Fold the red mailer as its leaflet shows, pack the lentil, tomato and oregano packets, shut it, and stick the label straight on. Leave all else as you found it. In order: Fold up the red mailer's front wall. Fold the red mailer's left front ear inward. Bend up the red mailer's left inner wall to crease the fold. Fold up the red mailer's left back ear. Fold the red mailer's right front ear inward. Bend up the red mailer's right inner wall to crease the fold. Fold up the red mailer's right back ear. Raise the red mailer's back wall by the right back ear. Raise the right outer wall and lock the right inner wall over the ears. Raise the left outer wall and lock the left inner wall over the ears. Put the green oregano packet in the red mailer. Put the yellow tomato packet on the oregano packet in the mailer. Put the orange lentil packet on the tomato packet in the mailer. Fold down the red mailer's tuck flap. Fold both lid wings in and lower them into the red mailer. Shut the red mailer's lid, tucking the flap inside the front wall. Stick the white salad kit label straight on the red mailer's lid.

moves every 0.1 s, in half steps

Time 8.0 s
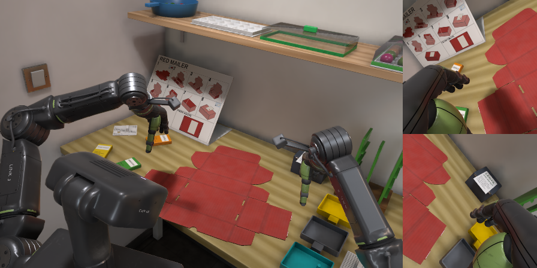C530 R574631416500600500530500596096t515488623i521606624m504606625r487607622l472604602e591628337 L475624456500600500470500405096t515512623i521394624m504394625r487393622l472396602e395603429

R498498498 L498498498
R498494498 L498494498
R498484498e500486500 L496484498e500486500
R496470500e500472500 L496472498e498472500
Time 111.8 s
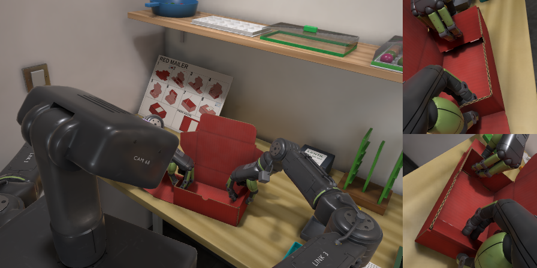C530 R539664440504600498413504550025t515527623i523567624m507568624r490541562l479540556e577614358 L493668455497599484401500514000t513460623i523450624m507447625r490457556l478458550e406614430

R502502496502498504500t501511498i500496500m499493499r499500499
R504504496502500504500t501512497i500495499m499493498l500500499
R502504496504500504500t501513497i500494499m499493498
R502506496t501513497i499494499m500492498r500501499
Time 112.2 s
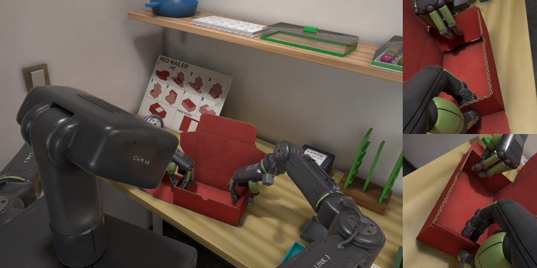C530 R540664439501600500413501549018t515532623i523564624m506566624r490541561l479540555e578616357 L493668455497599484401500514000t513460623i523450624m507447625r490457556l478458550e406614430

R502506496502500502500t501513496i499493498m500491497
R502506496t502514496i499492497m500490496r500501499
R502506496500500502500t502515496i499491497m500489496l500500499
Rt502515495i499490497m499488495r500500499
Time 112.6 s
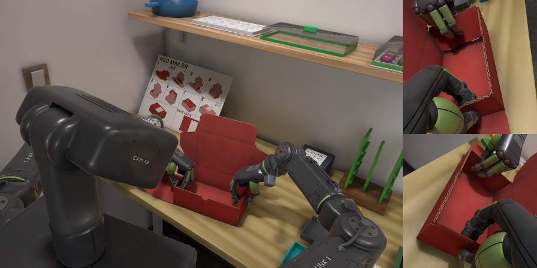C530 R540665439500600500413499549016t515533622i523563624m507565624r490541560l478540555e579616356 L493668455497599484401500514000t513460623i523450624m507447625r490457556l478458550e406614430

Rt502517495
Rt502518494i499489497m499487495r500500499
hold
Rt502520493i498488496m500486494l501501499
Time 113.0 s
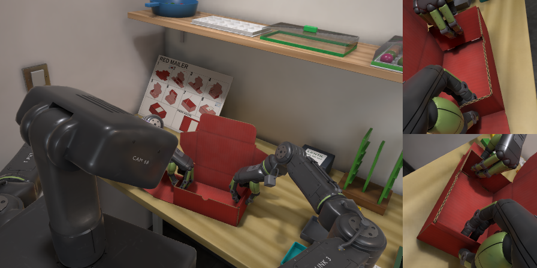C530 R540665439499600500413499549015t515534622i524562625m506564625r490541560l478540554e579616356 L493668455497599484401500514000t513460623i523450624m507447625r490457556l478458550e406614430

Rt503521493i498487496m499485494
Rt503522492i498486495m499484494r500501499
Rt503523491m499484493
Rt503524490i498485494
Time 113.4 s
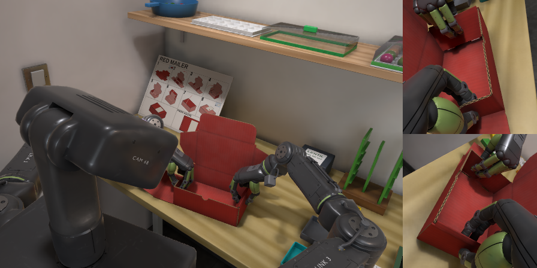C530 R540665439499600500413499549014t515534623i523562625m506564625r490542559l479541553e579616356 L493668455497599484401500514000t513460623i523450624m507447625r490457556l478458550e406614430

hold
Rt503526489i498484494m499483492r500500499l500500499
hold
Rt504527488i498483493m499482491
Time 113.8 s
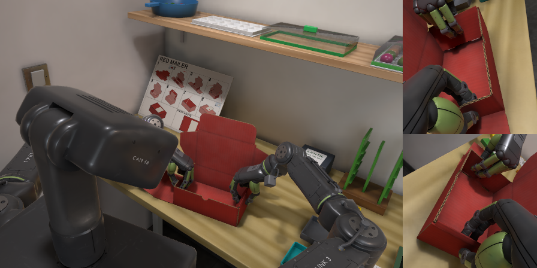C530 R540665439499600500413499549013t515535623i524561625m506564625r490542558l478541553e579616356 L493668455497599484401500514000t513460623i523450624m507447625r490457556l478458550e406614430

Rt504528488i497483493m499481491
Rt504529487r500501499
hold
Rt504531486i497482492m499480490l500501499
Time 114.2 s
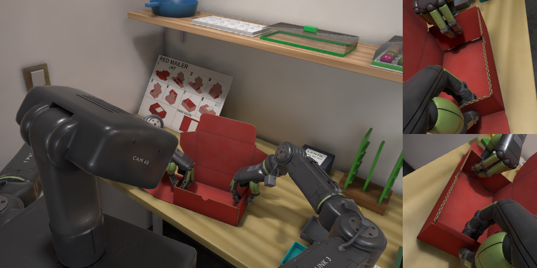C530 R540665439499600500413499549013t515535623i523561625m506563625r490543557l478541552e579616356 L493668455497599484401500514000t513460623i523450624m507447625r490457556l478458550e406614430

Rt504532485i497481492 Lt507461477i495518490r500500499
R498508498 L498506494
R496510498t505533483i498481491m496480489r499500499 L498504496
R496514498
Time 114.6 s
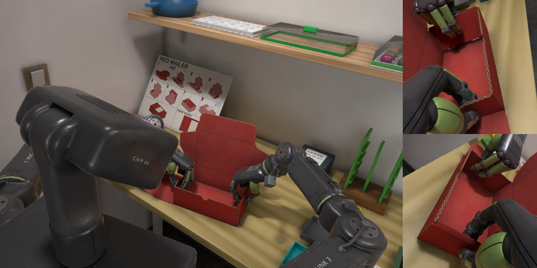C530 R540665439499600500413499549011t514535622i521560624m505562624r490543557l478542552e579616356 L493668455497599484401500514000t513460623i524450624m507447625r490457556l478458550e406614430

R496516500 L498502496
hold
hold
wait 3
Ri500483493m505480489l500500499
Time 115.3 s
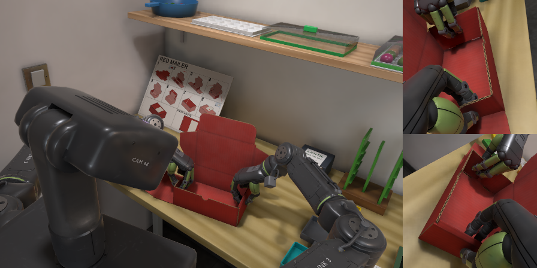C530 R540665439499600500413499548010t513535622i520559623m500561624r489543556l478542551e579617356 L493668455497599484401499514000t513460623i524450624m507447625r490457556l478458550e407615430

hold
hold
Rt506533484
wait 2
R496514504 L498502498
R494514504 L498502500
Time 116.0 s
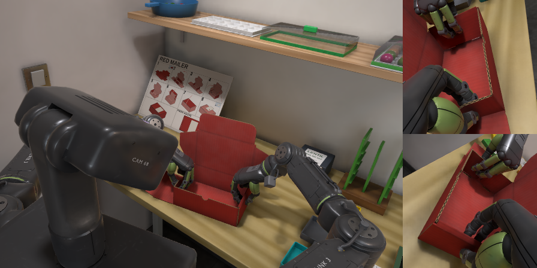C530 R540665439499600500413499549009t513535622i521558623m500560624r489543556l478542551e579617357 L493668455497599483401499514000t513460623i524450624m507447625r490457556l478458550e407615430

Rt507536482i500485494m505484492
L498504500
hold
hold
R490514499
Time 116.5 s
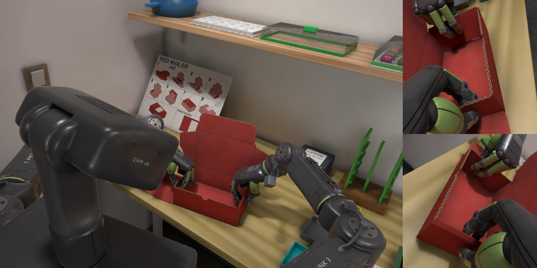C530 R541665439500600501413499549009t516535622i524558624m505560624r489543556l478542551e579617357 L493668455497599484401500514000t513460623i524450624m507447625r490457556l478458550e407615430

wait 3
Lt508461477i494519490
hold
hold
R490518499t504529486i497488495m501487493r500501499 L496502500t507467482i496516491m498516491
R490520499t502522492i498492497m501490496 L496500500t505474488i497512494m498512494
R490526499t502517494i498495498m501493497 Lt504478491i498510495m499510495
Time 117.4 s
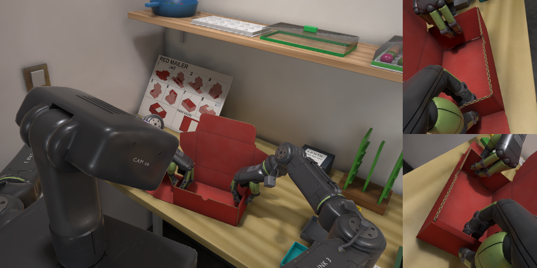C530 R540665440500600501413499549009t516535622i524558624m506560624r490543556l478542550e579617357 L492668455497599483401499514000t513460623i522450624m505447625r490457556l478458550e407615430

R490532499t501514496i499496499m500494498 L496498500t504481493i499509496m500509496
R492534497t501513496i499498499m500496499 Lt504483494i498508497m501508497
R492534497t501511497i500499500m500498500 Lt503485495i498507497m499506498
R494534496t501511497m500499500 Lt503486495
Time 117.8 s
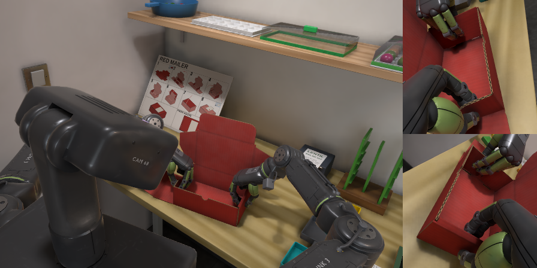C530 R540667440500600502413499549011t515532623i523557624m506558623r490544555l478542550e578618357 L492667455497598483401499514000t513461624i523449625m506447625r490457556l478458550e407615430

R494540496t501511497i500501500 Lt502487495i498507497m499505497
R496540496t501511497 L500500498t502488495
R498542494t501511497m500500501r500500502 Lt502488496i498506497m500505498
R498540494t501511497 Lt502488496m500504498
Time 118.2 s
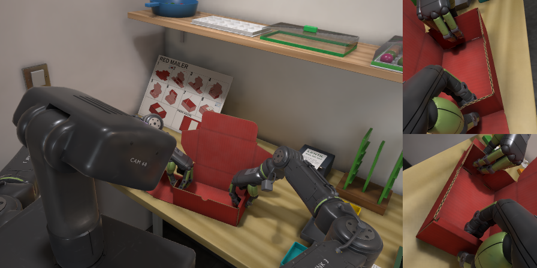C530 R540668440501600503413499549014t515530624i523558623m506558623r490543553l478542550e578618357 L492667455497598483401499514000t513462624i522449625m506447625r490457556l478458550e407615430

Lm500504499
Lt502489496
Rt501511497
hold
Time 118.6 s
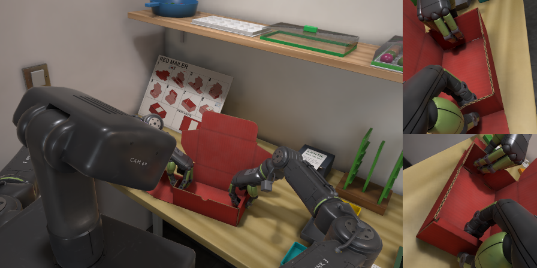C530 R540668440501600503413500549015t515529624i523558623m506559624r490543553l478542550e578619357 L492667455497598483401499514000t513462624i522449624m506447625r490457556l478458550e407615430

hold
Rm500500499
Rt502514497i500499500m500499499l501500501
R501536492t502519494i499497499m500497498
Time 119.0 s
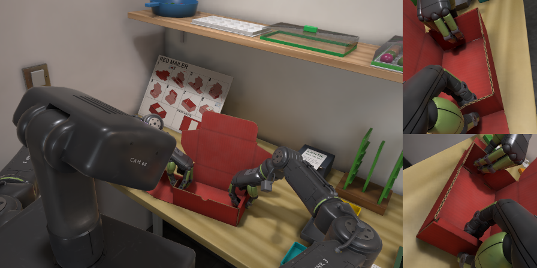C530 R539668440501600503413500549015t515529624i523558623m506559623r490543553l478542550e578619357 L492667455497598483401499514000t513462624i522449624m506447625r490457556l478458550e407615430

R501540492t502520494
R501544492
R501548492
R501550492
hold
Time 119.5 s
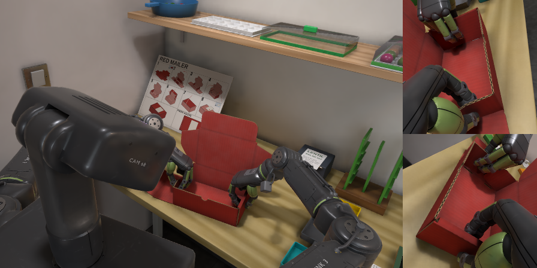C530 R539669440502600503413500549013t515529624i522557623m506558623r490543553l478542551e578619357 L492667455497598483401499514000t513462624i522449624m507447625r490457556l478458550e407615430

Lt501489496i499505498m500503498
hold
hold
R503550492
Rt501514497r500500502 Lt502485495i499508497m499506498r500500501l501500501
